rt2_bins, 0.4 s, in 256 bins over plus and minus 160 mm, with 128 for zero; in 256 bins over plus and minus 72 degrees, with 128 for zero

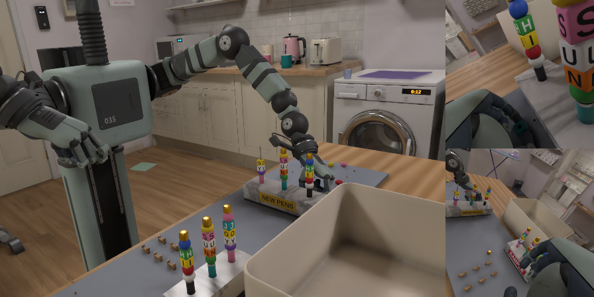R 472 -275 220, -14 32 -94, 91 41 1, 18, tips 14 18 91, 14 61 91, 6 37 62, -8 34 55. L 648 157 11, 0 -42 -91, -100 -1 1, 4, tips 15 -26 90, 15 -49 92, 6 -36 55, -9 -34 50. Base. Camera 1003 -509 410, -65 69 -32, 74 67 -8

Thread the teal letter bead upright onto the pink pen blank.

0 128 128 128 128 128 128 199 128 128 128 128 128 128 128 128 128 128 128 128 112 123 164 128 127 130 255 128 128 128 128 128 128 128 127 127 128 127 126 128 128 128
